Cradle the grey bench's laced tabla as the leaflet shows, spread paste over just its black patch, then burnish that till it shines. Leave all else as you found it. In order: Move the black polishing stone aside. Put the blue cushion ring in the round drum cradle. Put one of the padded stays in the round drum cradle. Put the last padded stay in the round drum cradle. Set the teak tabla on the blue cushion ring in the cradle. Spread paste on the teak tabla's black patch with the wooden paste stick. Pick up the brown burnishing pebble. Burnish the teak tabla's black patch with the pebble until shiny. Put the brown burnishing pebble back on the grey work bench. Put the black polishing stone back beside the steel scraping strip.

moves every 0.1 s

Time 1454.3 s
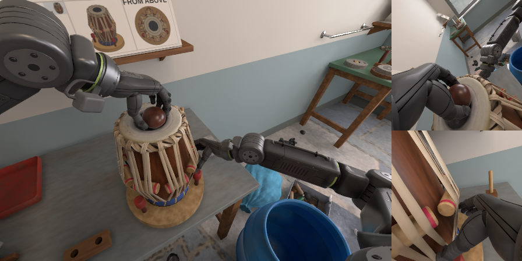C542 R494609336424557469462499592081t513489603i518589604m503590605r490590602l476588585e603586293 L478553320510599510430514430042t513488604i516435605m504433605r490438602l476439592e392543275 E486543

L485502484
L495502494
L509502509
L515502514
L510502510
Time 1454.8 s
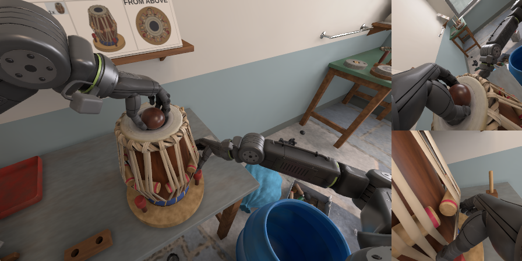C542 R494609336424557469462499593081t513489603i518590604m503590605r490590602l476588585e603586293 L477553320510599510430514430042t513489604i516435605m504433605r490438602l476439592e392544275 E486543

L497502497
L484502484
L483502483
L494502493
L509502508
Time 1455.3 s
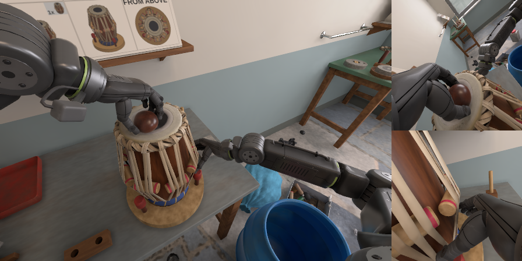C542 R494609336424557469462499592081t513489603i518589604m503590605r490590602l476588585e603586293 L474553317510599511430515430042t513488604i516435605m504433606r489438602l476439592e389544272 E486543

L521502520
L516502516
L500502500
L485502485
L479502479
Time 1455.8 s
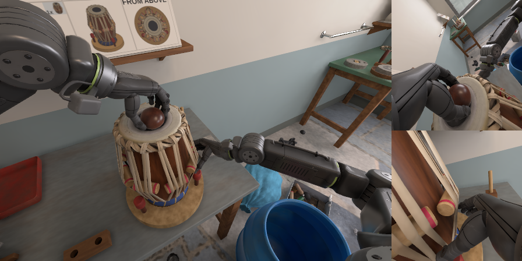C542 R494609336424557469462499592081t513489603i518589604m503590605r490590602l476588585e602586292 L476553318510599510430515430042t513488604i516435605m504433606r489438602l476439592e392544274 E486543

L487502487
L504502503
L515502514
L515502515
L505502504
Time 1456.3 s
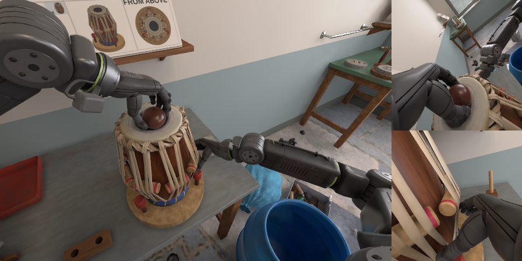C542 R494609336424557469462499592081t513489603i518589604m503590605r490590602l476588585e603586293 L478553320510599510430514430042t513489604i516435605m504433606r489438602l476439592e393544275 E486543

L489502488
L484502483
L489502488
L502502502
L515502515
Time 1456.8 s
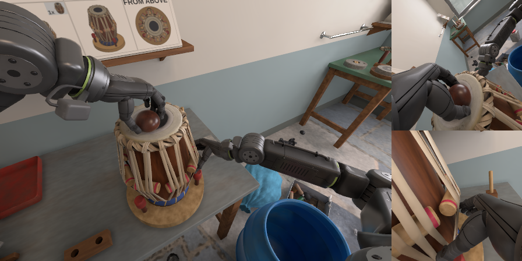C542 R494609336424557469462499593081t513489603i518590604m503590605r490590602l476588585e603586293 L476553318510599510430515430042t513489604i516435605m504433606r489438602l476439592e390545273 E486543

L516502516
L506502505t500466490i501518496m499511497
L490502489
L478502478
L483502482
